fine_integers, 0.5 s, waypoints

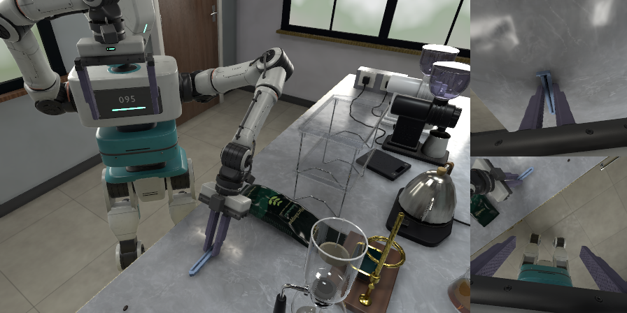R 372 25 355, 0 0 -100, 0 -100 0, 128. L 545 192 16, 29 -31 -90, 73 68 0, 17. Camera 1090 135 686, -81 18 -56, 21 98 0
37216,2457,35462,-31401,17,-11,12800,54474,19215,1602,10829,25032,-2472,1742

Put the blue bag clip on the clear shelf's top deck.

37221,2453,35459,-31401,18,-10,12800,54094,20489,9323,10823,25024,-2476,15
